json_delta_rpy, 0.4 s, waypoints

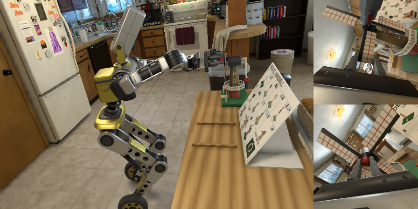R 603 -21 248, 98 -22 3, -16 -77 -62, 24. L 649 87 223, 60 -79 8, 1 -10 -100, 39. Base. Camera 291 -1251 624, -7 90 -43, 99 0 -16

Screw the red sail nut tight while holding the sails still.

{"right": {"position": {"x": 0.0, "y": -0.6, "z": -0.1}, "rotation": {"roll": 0.1, "pitch": -0.4, "yaw": 0.0}, "grip": 0.36}, "left": {"position": {"x": 0.1, "y": 0.9, "z": -0.2}, "rotation": {"roll": 0.0, "pitch": 0.0, "yaw": 0.1}, "grip": 0.25}, "base": {"forward": 0.1, "left": -0.1, "turn_left": 0.0}}
